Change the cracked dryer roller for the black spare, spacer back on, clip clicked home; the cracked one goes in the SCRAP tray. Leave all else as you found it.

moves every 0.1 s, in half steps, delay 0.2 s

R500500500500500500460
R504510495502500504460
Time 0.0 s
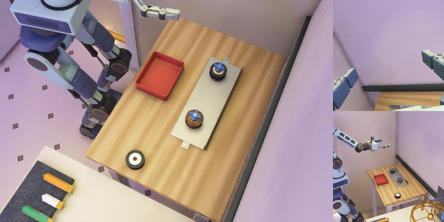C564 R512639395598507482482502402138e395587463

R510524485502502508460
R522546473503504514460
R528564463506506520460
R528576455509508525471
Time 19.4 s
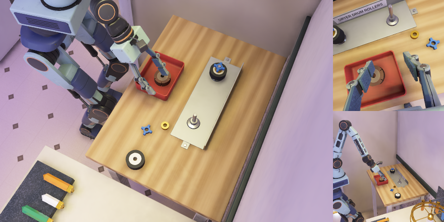C564 R492725381548583472449500414071e447595450

R474502403497512499500e537528458
R473502401497512499500
R473504401500514500500
R474504405499514498500
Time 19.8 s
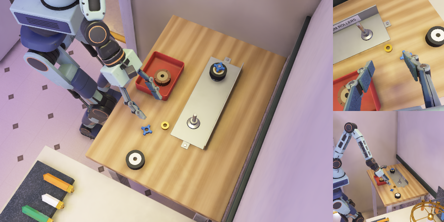C564 R486726360545583467441500419071e454601440

R475502402497512499500
R475504407497512499500
R477508415497512499500
R481512431497510499500e515536460
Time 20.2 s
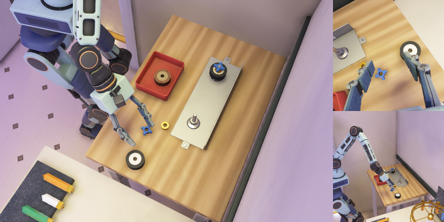C564 R481727339543582462434500425071e458608428

R488516452497506499500
R494514476
R497506490
R499500498500502500500
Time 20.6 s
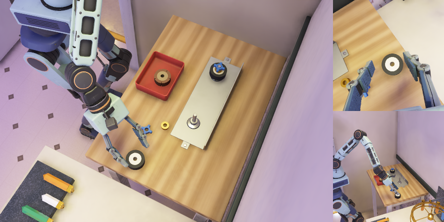C564 R478730328541582460430500428071e460615421

hold
hold
hold
R500512500500500500505
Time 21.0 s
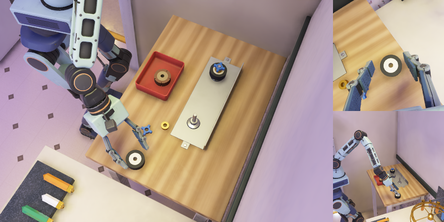C564 R478730327541582460430500429071e460615420

R500526500
R500538500
R500540500
R502532499
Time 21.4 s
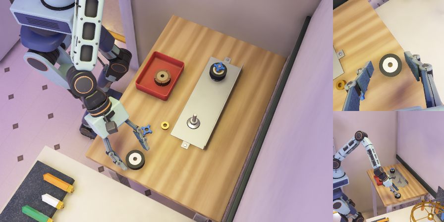C564 R478735327541582460430500429076e461618418

R500520500
R500510500
hold
R500500500
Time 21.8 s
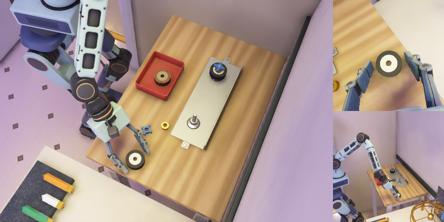C564 R478740327541582459430500429076e462621416

hold
R500500500498500501460
R500500500498500501460
R500500500500500500460
R500500500502500499460
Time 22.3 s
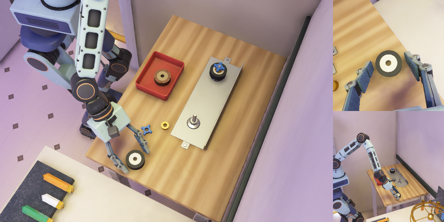C564 R478740327541582459430499429068e463621416

R500500500500500500460
R500500500500500500490
R500500500500500500490
R500500500500500500490
